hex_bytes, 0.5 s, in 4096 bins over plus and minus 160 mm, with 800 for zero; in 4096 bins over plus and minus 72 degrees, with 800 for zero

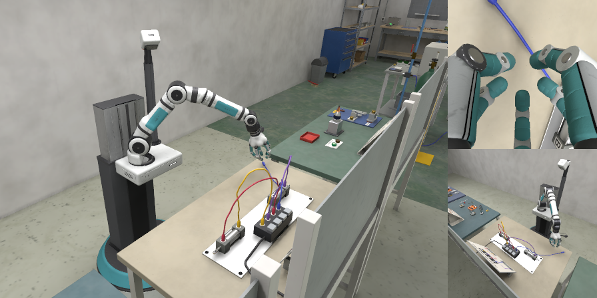R 253 889 1638, 36 93 6, 21 -2 -98, 37, tips 0 -26 146, 25 -8 147, 15 21 146, -16 22 146, -24 -8 146. Base. Camera 1009, 2 46 89, 100 -3 0

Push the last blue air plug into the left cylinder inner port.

8414599DC86D7D282EC51800800800800800800800800800800800800800800800800800800
